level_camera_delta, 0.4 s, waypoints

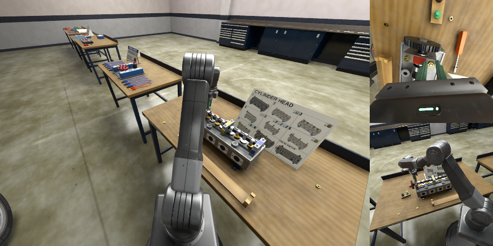R 163 508 761, 0 100 0, 53 0 85, 21. Base. Camera 703, 0 66 75, 100 0 0

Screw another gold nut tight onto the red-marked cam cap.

R498501500500473500499 B500500500
